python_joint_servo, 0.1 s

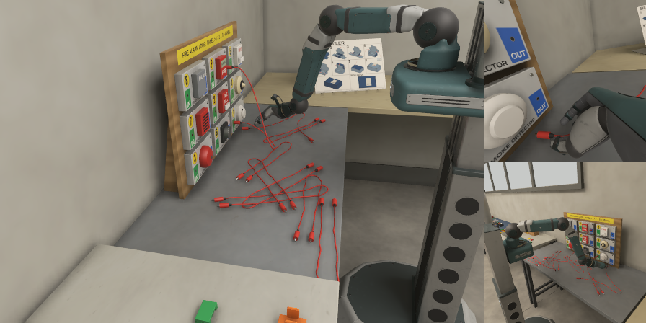R joints 25 83 81 -44 68, 694 -259 844, 77 25 -59, 29 -96 -3, 14, tips 15 27 125, 15 67 126, 6 44 74. Torso joints 796. Base. Camera 155 1236 1442, 34 -83 -45, -93 -36 -4
arm.servo_j([0.442, 1.443, 1.406, -0.773, 1.182])
arm.gripper.move(0.014)
arm.move_thumb(0.015, 0.027, 0.125)
arm.move_index(0.015, 0.067, 0.126)
arm.move_middle(0.006, 0.044, 0.074)
torso.move(0.796)
base.move(0.000, 0.000, 0.000)

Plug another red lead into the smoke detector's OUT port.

arm.servo_j([0.424, 1.495, 1.288, -0.709, 1.183])
base.move(0.000, 0.000, 0.001)
